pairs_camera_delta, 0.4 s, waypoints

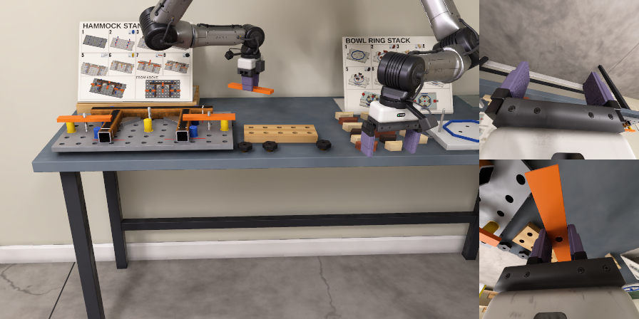R 38 -262 1593, 0 90 44, 50 -38 78, 30. L 334 -27 1006, 0 90 44, -98 9 -18, 94. Base. Camera 593, 0 -90 -44

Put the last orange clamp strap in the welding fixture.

R: position x=-139 y=+22 z=-47 rotation rx=-0.1 ry=+20.6 rz=+10.1 grip=-30 | L: position x=+0 y=+0 z=+1 | base forward=+0 left=+0 turn_left=+0.0
